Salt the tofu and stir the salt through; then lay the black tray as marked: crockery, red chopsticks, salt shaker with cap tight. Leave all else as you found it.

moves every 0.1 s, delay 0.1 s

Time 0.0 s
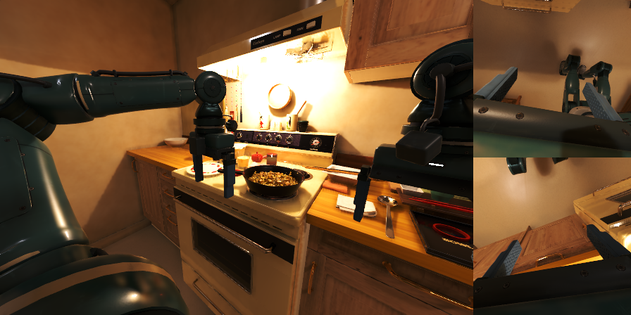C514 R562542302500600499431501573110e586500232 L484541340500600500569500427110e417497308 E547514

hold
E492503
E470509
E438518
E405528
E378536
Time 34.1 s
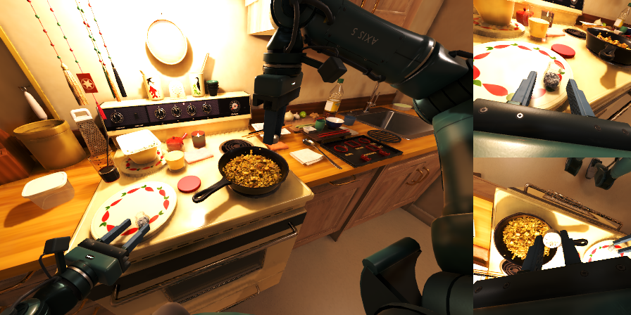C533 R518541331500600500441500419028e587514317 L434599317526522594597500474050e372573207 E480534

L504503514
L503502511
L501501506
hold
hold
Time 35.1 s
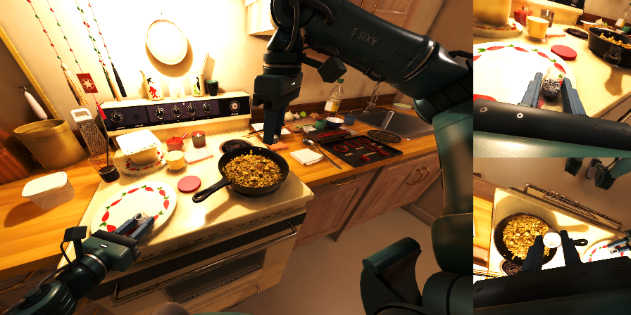C533 R518541331500600500441500419028e587514317 L435600323525522594597500474032e374577213 E480534

hold
hold
hold
L500479500
L501458500
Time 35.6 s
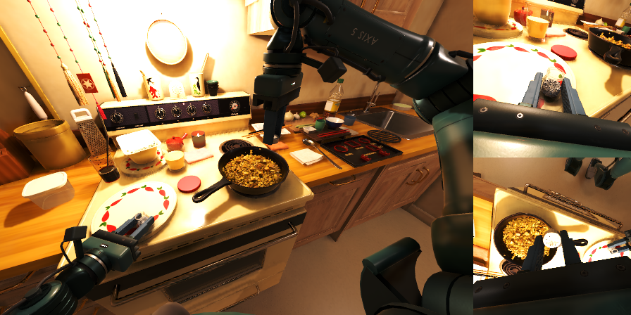C533 R518541331500600500441500419028e587514317 L435600323525522594597500474032e374577213 E480534

L502450501
L505452503500501501500
L513456512501503503500e495482526
L523464522502504504500e501491541
L530477530502505506500
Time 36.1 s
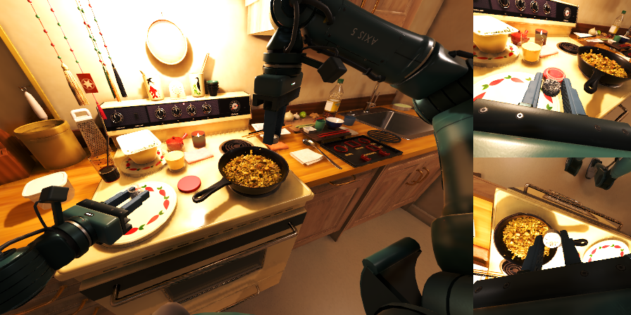C533 R518541331500600500441501419028e587514318 L438576325527522594596502472032e370565221 E480534

L536487535503506508500
L537492537503506508500
L538494537503506508500
L538495537503506508500e525496549
L538496536503505508500e526493545
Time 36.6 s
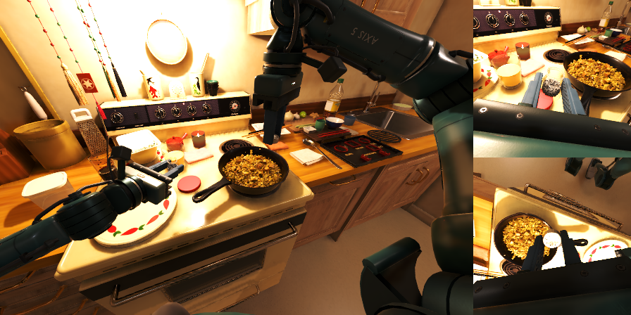C533 R518541331500600500441501419028e587514317 L458569346534522591591518462032e378567249 E480534

L537495537503506508500
L537495537503506508500
L538497536503506508500
L538500534504506509500
L533503530505505511500e530486527
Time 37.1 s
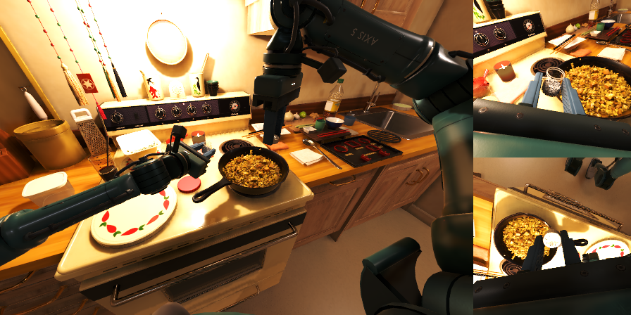C533 R518541331500600500441500419028e587514317 L479567366541522589582535454032e394562272 E480534

L528504526507505514500e527486522
L526506523508505516500
L526508523508505516500
L526508522507505515500
L526509522507505516500
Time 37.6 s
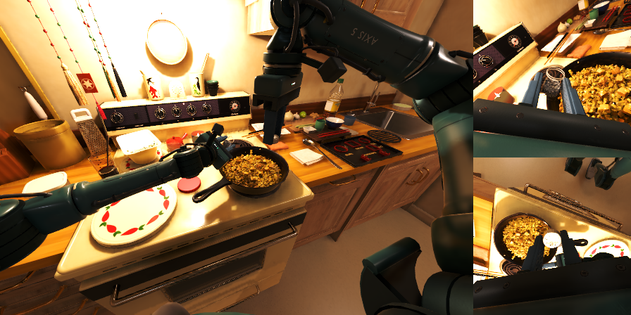C533 R518541331500600500441500419028e587514317 L495570379543522587564561453032e410555284 E480534

L526510522508504516500
L526511522508504516500
L526510521508505515500
L524509520507505514500
L515507512504503509500
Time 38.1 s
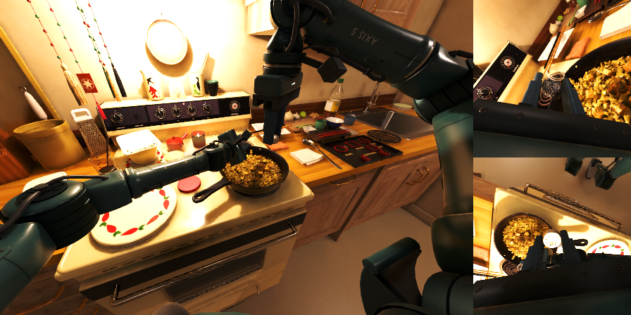C533 R518541331500600500441500419028e587514317 L510574391545522587538583459032e429552291 E480534

L504503504
L498501500500500501500
hold
hold
hold
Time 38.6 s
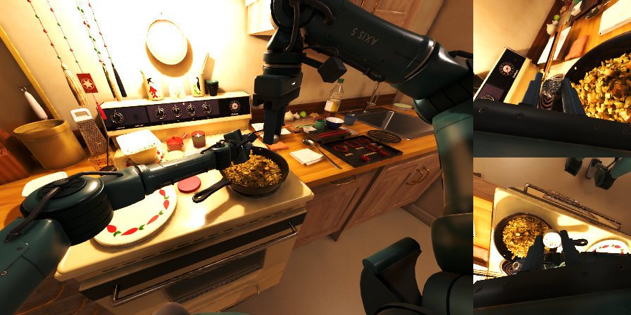C533 R518541331500600500441500419028e587514317 L512575393545523586532586460032e436550292 E480534

hold
L500500500508504514500
L501499500516508530500e504481502
L501499500518509536500
L500499500518509536500
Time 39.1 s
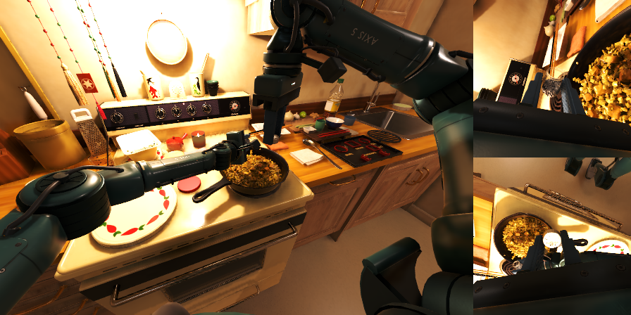C533 R518541331500600500441500419028e587514317 L512576393545522586511595470032e436547292 E480534

L500500500518509535500
L503500500517508533500
L510499500511505522500
L518499499505502510500
L520500494502500504500
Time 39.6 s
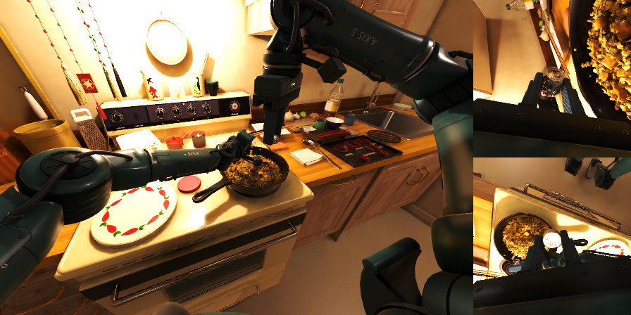C533 R518541331500600500441500419028e587514317 L515576393545523586452588502032e442538293 E480534

L519500489502500503500e510498500
L515500485502501503500e499502500
L511501481501501503500e493500500
L506500479501501503500e489497500
L501499479502501503500e489493500
